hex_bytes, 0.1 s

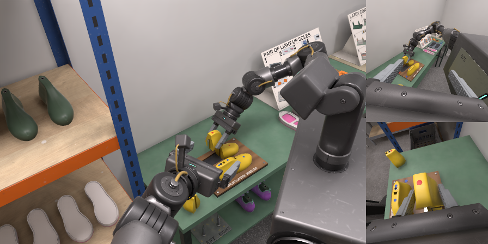R 49 907 992, -58 70 -42, -58 0 81, 54. L 24 544 546, 47 33 82, 85 8 -53, 110. Base. Camera 1019, -5 62 78, 100 8 0

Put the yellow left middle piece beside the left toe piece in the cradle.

7FA7FE8088008008009EC800800800800800800000800800800
